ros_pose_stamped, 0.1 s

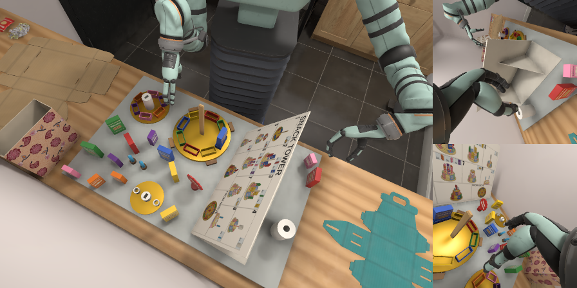R 401 -198 246, 0 0 -100, 100 0 0, 81, tips 13 -10 103, 18 89 104, 3 90 105. L 509 296 242, 50 -8 -86, 14 99 -1, 36, tips 12 -15 104, 20 -64 105, 5 -63 105. Base. Camera 831 -9 825, -43 -5 -90, -20 98 4
right_pose: {position: {x: 0.4014, y: -0.1978, z: 0.2460}, orientation: {x: -0.707, y: -0.707, z: 0.001, w: 0.000}}
right_gripper: {position: 0.0806}
right_thumb: {thumb_x: 0.0126, thumb_y: -0.0103, thumb_z: 0.1033}
right_index: {index_x: 0.0178, index_y: 0.0890, index_z: 0.1043}
right_middle: {middle_x: 0.0034, middle_y: 0.0896, middle_z: 0.1053}
left_pose: {position: {x: 0.5088, y: 0.2958, z: 0.2416}, orientation: {x: 0.067, y: 0.963, z: -0.022, w: 0.261}}
left_gripper: {position: 0.0363}
left_thumb: {thumb_x: 0.0121, thumb_y: -0.0146, thumb_z: 0.1045}
left_index: {index_x: 0.0198, index_y: -0.0638, index_z: 0.1049}
left_middle: {middle_x: 0.0050, middle_y: -0.0632, middle_z: 0.1054}
base: {forward: 0.0000, left: 0.0000, turn_left: 0.000}

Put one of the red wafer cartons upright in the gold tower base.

right_pose: {position: {x: 0.4014, y: -0.1978, z: 0.2459}, orientation: {x: -0.707, y: -0.707, z: 0.001, w: 0.000}}
left_pose: {position: {x: 0.5100, y: 0.3013, z: 0.1828}, orientation: {x: 0.067, y: 0.963, z: -0.018, w: 0.261}}
left_gripper: {position: 0.0362}
left_thumb: {thumb_x: 0.0122, thumb_y: -0.0147, thumb_z: 0.1045}
left_index: {index_x: 0.0198, index_y: -0.0639, index_z: 0.1049}
left_middle: {middle_x: 0.0049, middle_y: -0.0633, middle_z: 0.1053}
base: {forward: 0.0000, left: 0.0001, turn_left: 0.000}
